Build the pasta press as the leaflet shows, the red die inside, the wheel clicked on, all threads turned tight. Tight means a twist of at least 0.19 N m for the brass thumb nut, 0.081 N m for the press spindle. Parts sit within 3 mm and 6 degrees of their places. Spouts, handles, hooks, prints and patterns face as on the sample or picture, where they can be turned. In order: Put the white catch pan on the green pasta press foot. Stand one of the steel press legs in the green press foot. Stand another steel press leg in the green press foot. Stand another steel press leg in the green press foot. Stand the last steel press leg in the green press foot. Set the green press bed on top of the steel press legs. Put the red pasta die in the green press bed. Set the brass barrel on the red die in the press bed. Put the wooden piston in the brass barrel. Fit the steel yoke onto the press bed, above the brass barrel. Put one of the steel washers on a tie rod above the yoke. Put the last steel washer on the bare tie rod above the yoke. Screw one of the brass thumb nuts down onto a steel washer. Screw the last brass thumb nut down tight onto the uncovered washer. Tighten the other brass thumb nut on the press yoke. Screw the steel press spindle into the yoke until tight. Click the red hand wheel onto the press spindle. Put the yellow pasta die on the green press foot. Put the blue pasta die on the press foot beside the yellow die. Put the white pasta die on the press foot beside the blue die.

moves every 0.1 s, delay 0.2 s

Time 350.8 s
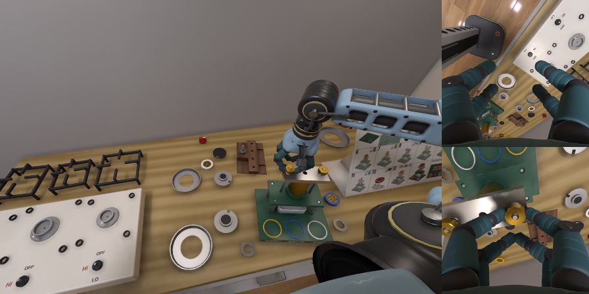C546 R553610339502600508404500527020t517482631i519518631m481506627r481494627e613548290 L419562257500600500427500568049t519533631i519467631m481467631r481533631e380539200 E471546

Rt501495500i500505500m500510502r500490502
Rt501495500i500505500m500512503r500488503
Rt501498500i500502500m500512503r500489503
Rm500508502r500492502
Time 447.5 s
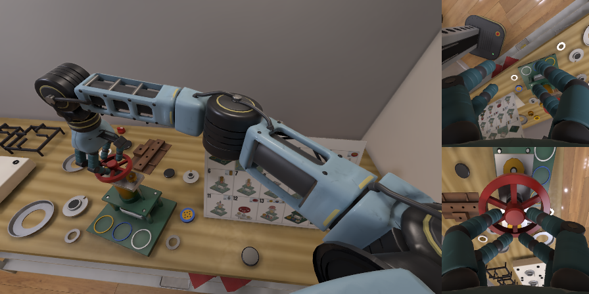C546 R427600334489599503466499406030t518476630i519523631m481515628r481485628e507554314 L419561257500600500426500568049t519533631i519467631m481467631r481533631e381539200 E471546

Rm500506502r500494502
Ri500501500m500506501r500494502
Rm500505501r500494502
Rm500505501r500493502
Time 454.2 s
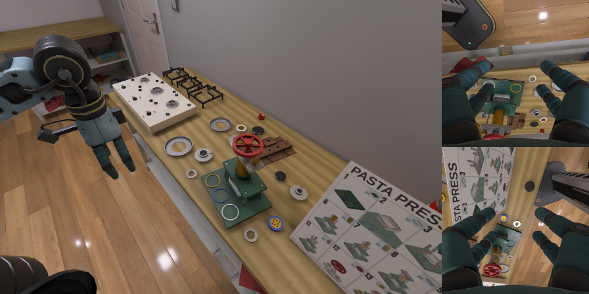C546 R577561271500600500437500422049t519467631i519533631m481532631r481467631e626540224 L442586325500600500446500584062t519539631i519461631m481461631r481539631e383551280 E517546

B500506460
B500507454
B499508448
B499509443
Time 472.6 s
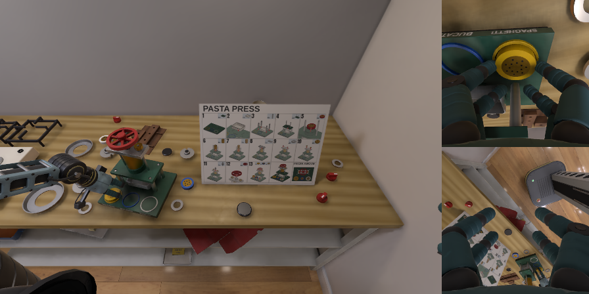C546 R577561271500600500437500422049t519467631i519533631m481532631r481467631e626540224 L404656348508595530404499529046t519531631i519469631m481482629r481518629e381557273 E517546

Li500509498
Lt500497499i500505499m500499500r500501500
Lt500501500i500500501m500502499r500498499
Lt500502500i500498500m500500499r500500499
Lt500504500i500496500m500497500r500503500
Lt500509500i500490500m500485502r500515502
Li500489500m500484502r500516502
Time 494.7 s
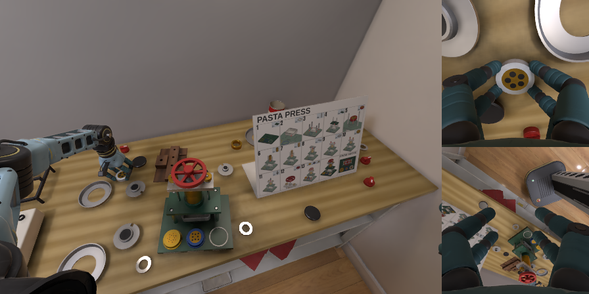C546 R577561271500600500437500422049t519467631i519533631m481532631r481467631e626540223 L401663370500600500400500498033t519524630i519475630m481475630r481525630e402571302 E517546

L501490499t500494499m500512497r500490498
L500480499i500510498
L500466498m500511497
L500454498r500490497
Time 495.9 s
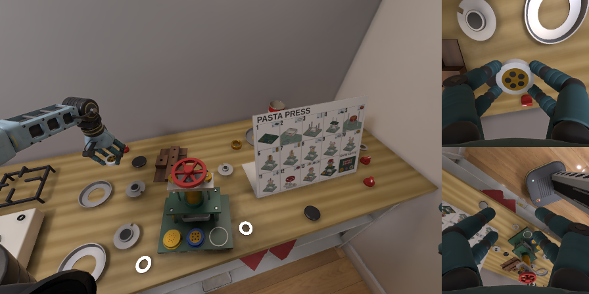C546 R577561271500600500437500422049t519467631i519533631m481532631r481467631e626540223 L401638369500600500400500498033t519525630i519475631m481474631r481525631e394561296 E517546

Lt500492498i500513496m500514496r500487496
hold
B500497500
B499487500
L501499499 B499474500
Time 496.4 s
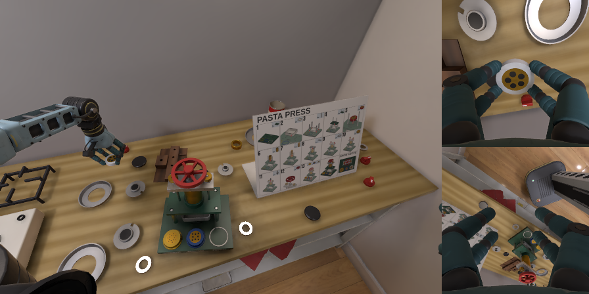C546 R577561271501600500437500422049t519467631i519533631m481532631r481467631e626540223 L401638369500600500400500498033t519525630i519475630m481474631r481525630e394561296 E517546

B498460499
B497450499
Lt499495499i501508498m501509498r501492498 B497442499
Li501508498r501492498 B497439499
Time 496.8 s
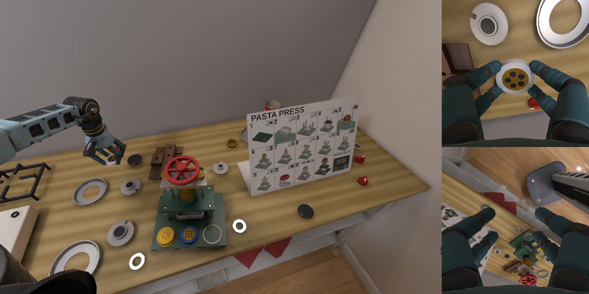C546 R578561270501600500437500422049t519467631i519533631m481532631r481467631e631540220 L403638369500600500400500498033t519525630i519475630m481475631r481525630e399560294 E517546

Li501508498m501510497r501491498 B497438499
Li501509498m501510497r501491498 B497442499
B497448499
Lt500494499i501509498r501490498 B498458499
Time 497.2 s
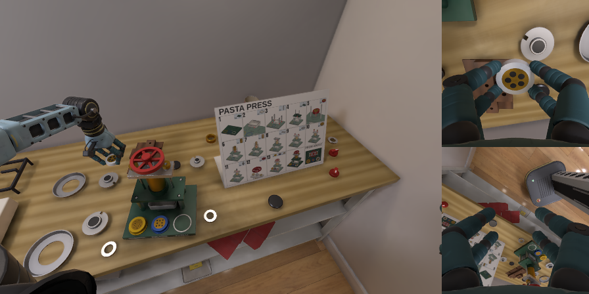C546 R577561271500600500437500422049t519467631i519533631m481532631r481467631e628540223 L401638370500600500400500498034t519525631i519475631m481474631r481525631e396561295 E517546

Lm501511497r501490497 B498470500
Lm501511497r501490497 B499484500
Lm501511497r501490497
hold
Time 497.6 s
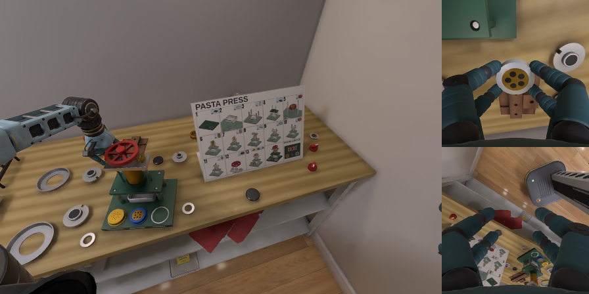C546 R576561271500600500437500422049t519467631i519533631m481532631r481467631e624540224 L400637370499600501400500498034t519525631i519475631m481474630r481525630e392561297 E517546

hold
Li501509498m501510498r501491498
hold
hold
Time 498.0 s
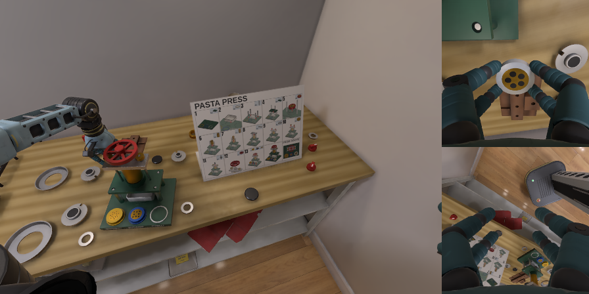C546 R577561271501600500437500422049t519467631i519533631m481532631r481467631e627540223 L402638369500600500400500498034t519525631i519475631m481474630r481525630e395561295 E517546

hold
hold
hold
L500483499t499495499i501508498m501510498r501492498
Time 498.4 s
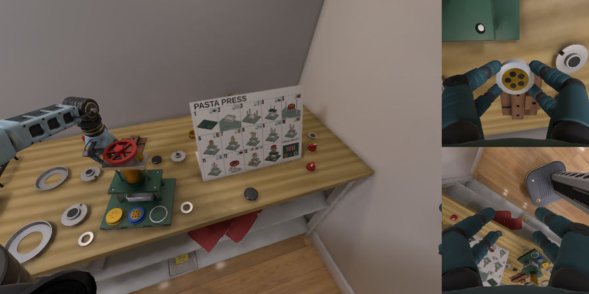C546 R577561271500600500437500422049t519467631i519533631m481532631r481467631e625540224 L401638370500600500400500498034t519525631i519475631m481474631r481525630e394561296 E517546

L501465499i501508498m501509498r501492498
L501446498i501508498m501509498r501492498
L501438498i501509498m501510497r501491498
L500433498t500493498i501511497m501512496r501489497
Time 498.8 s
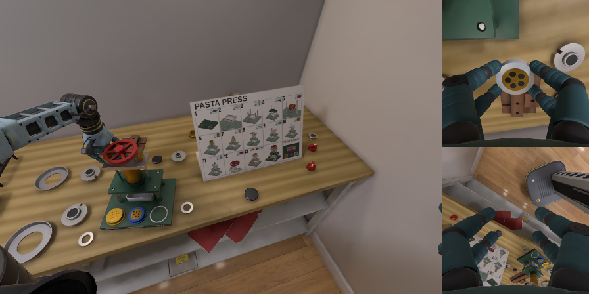C546 R577561271501600500437500422049t519467631i519533631m481532631r481467631e626540223 L401631370500600500400500498034t519525631i519475631m481474631r481525630e392558294 E517546

L502432497500500500500t500492498i501512497m501514496r501487497
L508433492t500491498i501513496m501515496r501486496
L516437485i501514496m501515496r501486496
L528448474500500500500i501513496m501515496r501486496
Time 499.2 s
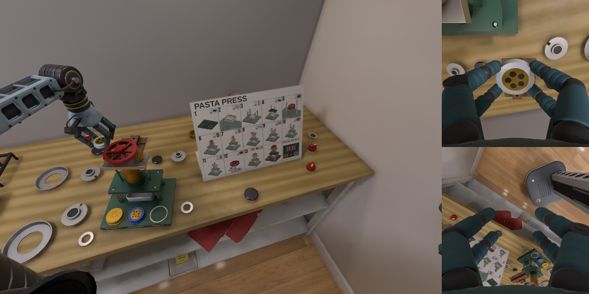C546 R577561271501600500437500422049t519467631i519533631m481532631r481467631e626540223 L401609369500600501400500498033t519525631i519475631m481475630r481525630e391554292 E517546

L538462464t499492498i501513497m501514496r501487496
L545477457i501512497m501514496r501487496
L549488453i501512497m501513497r501487497
L550496452500500499500i501512497m501513496r501488497
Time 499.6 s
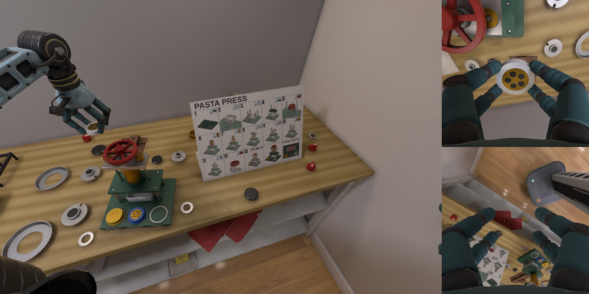C546 R577561271500600500437500422049t519467631i519533631m481532631r481467631e626540223 L411592361500600502400500498033t519525631i519475631m481475630r481525630e387552287 E517546

L551499452
L551501452
L551504452
L549515454
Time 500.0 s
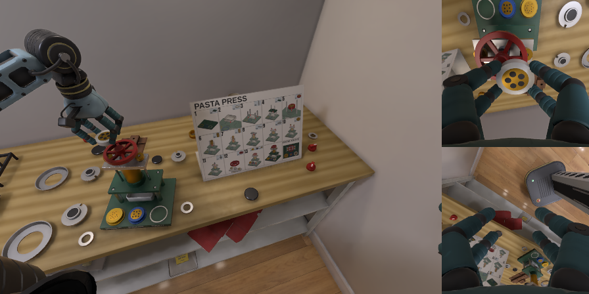C546 R577561271500600500437500422049t519467631i519533631m481532631r481467631e626540224 L428590345500600503400500498033t519525631i519475631m481475630r481525630e384552282 E517546

L544527459499500499500
L534543468
L523555477i501512497m501513497r501488497
L513563486i501512497m501513497r501488497
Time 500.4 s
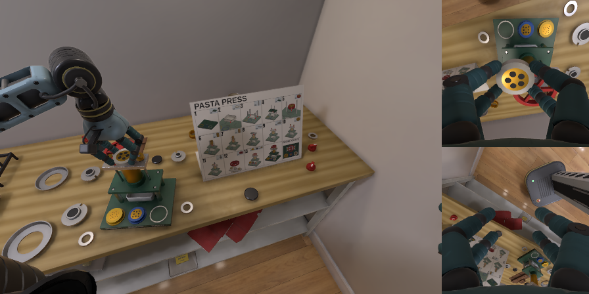C546 R577561271500600500437500422049t519467631i519533631m481532631r481467631e626540224 L443596330499600503400499498033t519525631i519475631m481475630r481525630e384553282 E517546

L506567492500500499500i501512497m501513496r501488497
L503568496t500493498i501512497m501514496r501488497
L501568497i501512497m501513496r501488497
L501567498i501512497m501513496r501488497e506511513
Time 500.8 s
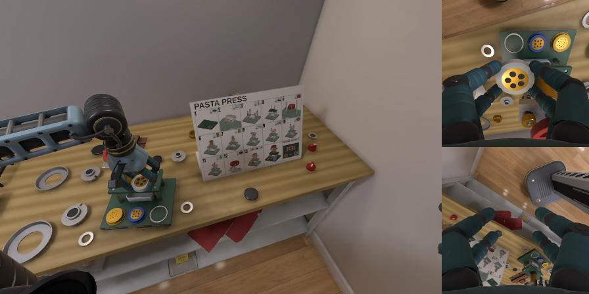C546 R577561271500600500437500422049t519467631i519533631m481532631r481467631e626540224 L448618326500600503400500497033t519525631i519475631m481474630r481525630e385556283 E517546

L500565498t499492498i501513496m501514496r501487496e508511514
L500557498501500499500i501514496m501515496r501486496e509510514
L499546498t499491498i501514496m501515496r501486496
L500529498i501514496m501515496r501486496
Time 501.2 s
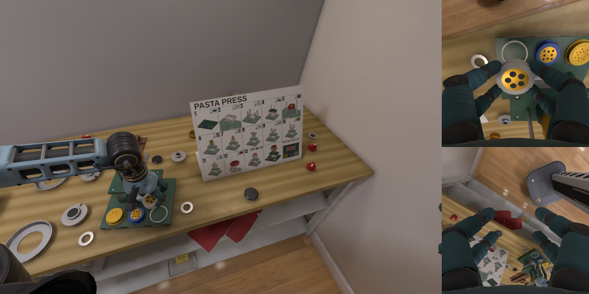C546 R577561271500600500437500422049t519467631i519533631m481532631r481467631e626540224 L448640326500600503400500497033t519525631i519475630m481475630r481525630e387560287 E517546

L500514498i501514496m501515496r501486496
Li501514496m501515496r501486496
Lt500495499i501508498m501510498r501491498
Li501508498m501510498r501491498
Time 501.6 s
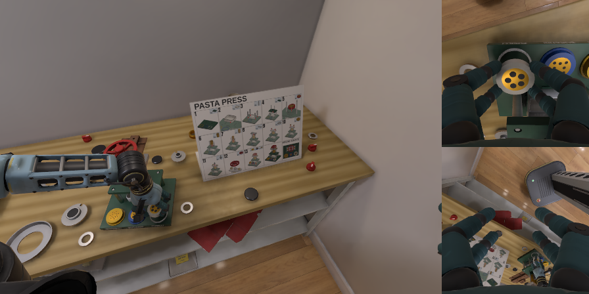C546 R577561271500600500437500422049t519467631i519533631m481532631r481467631e626540223 L448650325501600503400501497033t519525631i519476630m481475630r481525630e389561289 E517546

L500501499i501508498m501510498r501491498
L501508499i501509498m501510497r501491498
L502516500i501509498m501510497r501491498
L502517500500500501500i502509498m501510497r502491498
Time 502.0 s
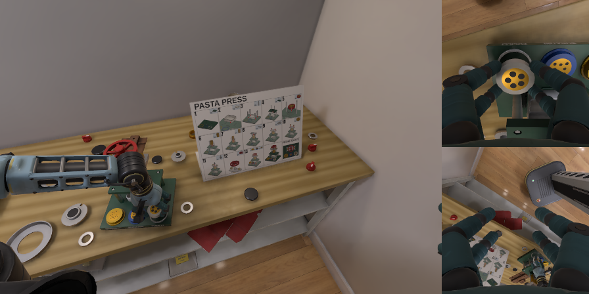C546 R577561271500600500437500422049t519467631i519533631m481532631r481467631e626540224 L448651326501600503400501497034t519525631i519475631m481474630r481525631e389562289 E517546

L501514499t499494498i502509497m502511497r502490497
L500508499t499493498i502511497m502513497r502488497
L499506498t499494499i502509498m502510498r502490498
Li502510498m502511497r502489497
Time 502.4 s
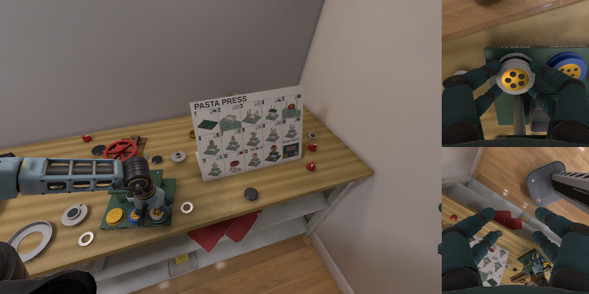C546 R577561271500600500437500422049t519467631i519533631m481532631r481467631e626540223 L449657326500600503400500497034t519525630i519475630m481475630r481525630e391564291 E517546

Li502510498m502512497r502489497
Li502510498m502512497r502489497
Li502509497m502511497r502490497
Li502509498m502510498r502490498
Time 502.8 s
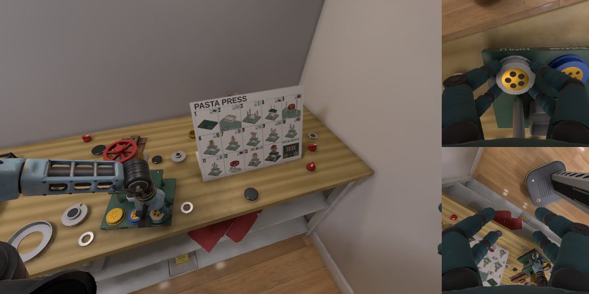C546 R577561271500600500437500422049t519467631i519533631m481532631r481467631e626540223 L448657325500600503400500497034t519525631i519475631m481474630r481525630e391564291 E517546

Lt500496499i501506498m501508498r501493498
Lt500499500i500502500m500503500r500498500
Lt500501500i500499500m500499500r500501500
Lt500503500i500497500m500497500r500503500
Lt500505500i500495500m500495500r500505500
Lt500508500i500492500m500492500r500508500
Lt500506500m500495500r500506500
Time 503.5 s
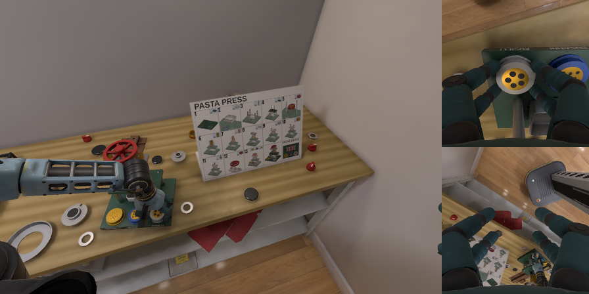C546 R577561271500600500437500422049t519467631i519533631m481532631r481467631e626540224 L448657326500600503400500497040t519529631i519472631m481471631r481529631e391564291 E517546

Lt500503500i500496500r500503500
hold
hold
L501485499
L502468497500501500500
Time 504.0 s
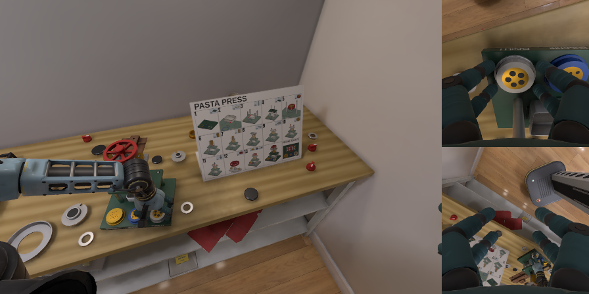C546 R577561271500600500437500422049t519467631i519533631m481532631r481467631e626540224 L448657326500600503400500497052t519534631i519466631m481467631r481534631e391564291 E517546

L505451494499504500500
L508442490499507500500
L510438487499508500500
L511437485499509500500
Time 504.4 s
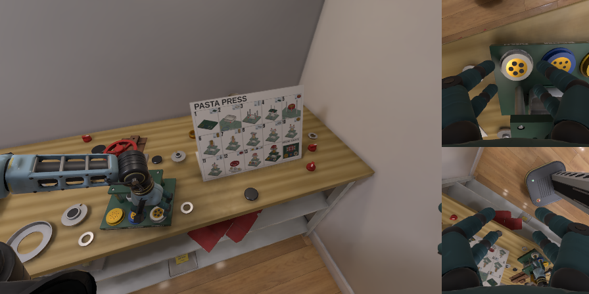C546 R577561271500600500437500422049t519467631i519533631m481532631r481467631e626540223 L450644324500600503400500501052t519534631i519466631m481467631r481534631e388560288 E517546

L512437485499509500500
L512437484499510500500
L513437484498510500500
L512437484498509500500
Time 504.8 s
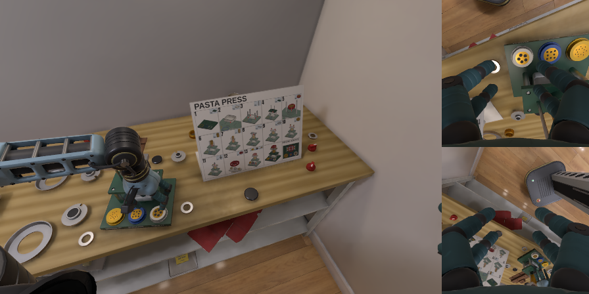C546 R577561271500600500437500422049t519467631i519533631m481532631r481467631e626540224 L454622319501600503401500511052t519534631i519466631m481467631r481534631e385556284 E517546

L513437484498509500500
L513438483499509500500
L513439484499510500500e510486515
L512442484499509501500e512482517
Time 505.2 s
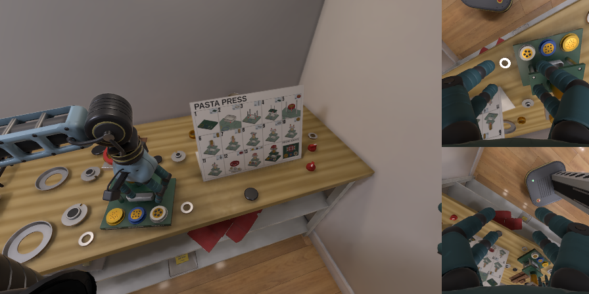C546 R577561271500600500437500422049t519467631i519533631m481532631r481467631e626540224 L458600314501600501402500522052t519534631i519466631m481467631r481534631e386553286 E517546

L511454485498507501500e510484516
L510468486499505500500e510489513
L507483491499503500500
L503493495
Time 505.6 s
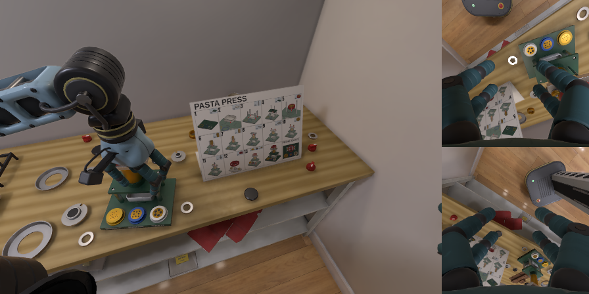C546 R577561271500600500437500422049t519467631i519533631m481532631r481467631e626540224 L462584309500600501405500531052t519534631i519466631m481467631r481534631e390548291 E517546

hold
hold
hold
hold
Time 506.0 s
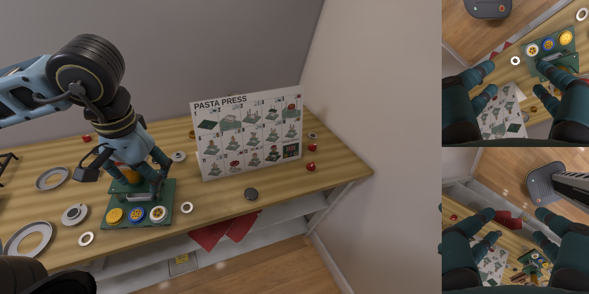C546 R577561271500600500437500422049t519467631i519533631m481532631r481467631e626540224 L463582308500600500405500532052t519534631i519466631m481467631r481534631e391547292 E517546

hold
hold
hold
hold
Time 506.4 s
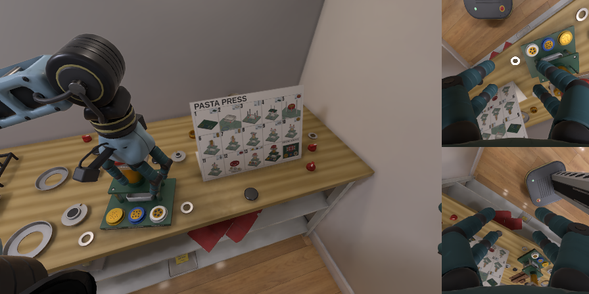C546 R577561271500600500437500422049t519467631i519533631m481532631r481467631e626540224 L463582308500600500405500532052t519534631i519466631m481467631r481534631e391547292 E517546

hold
hold
hold
hold
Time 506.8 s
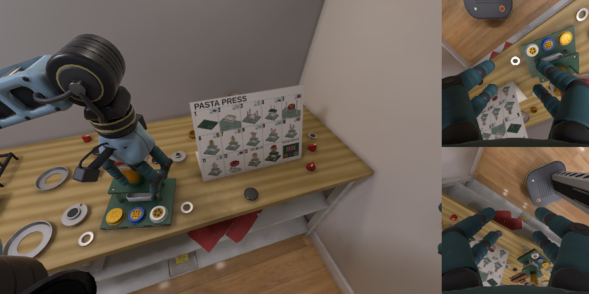C546 R577561271500600500437500422049t519467631i519533631m481532631r481467631e626540224 L463582308500600500405500532052t519534631i519466631m481467631r481534631e391547292 E517546

done
